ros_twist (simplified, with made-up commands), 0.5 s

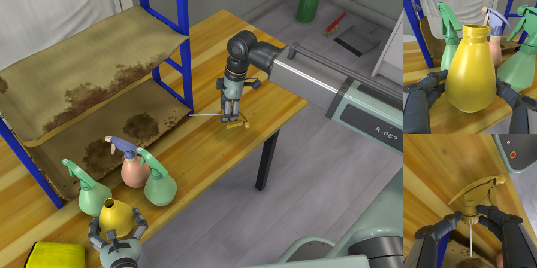R 616 -35 78, 6 14 -99, -83 55 3, 26, tips 0 -22 145, 12 20 146, -12 22 147. L 557 406 73, 86 -38 -34, -40 -91 0, 75, tips 0 49 146, 12 -44 147, -12 -43 146. Camera 140 487 874, 46 -41 -79, -68 -73 -2

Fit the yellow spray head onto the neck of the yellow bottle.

right_twist: {linear: {x: -0.003, y: 0.001, z: 0.008}, angular: {x: 0.00, y: 0.00, z: 0.00}}
right_gripper: {position: 0.011}
right_thumb: {thumb_x: 0.000, thumb_y: 0.000, thumb_z: 0.000}
right_index: {index_x: 0.000, index_y: 0.000, index_z: 0.000}
right_middle: {middle_x: 0.000, middle_y: 0.000, middle_z: 0.000}
left_twist: {linear: {x: 0.000, y: 0.000, z: 0.000}, angular: {x: 0.00, y: 0.00, z: 0.00}}
left_gripper: {position: 0.061}
left_thumb: {thumb_x: 0.000, thumb_y: 0.000, thumb_z: 0.000}
left_index: {index_x: 0.000, index_y: 0.000, index_z: 0.000}
left_middle: {middle_x: 0.000, middle_y: 0.000, middle_z: 0.000}
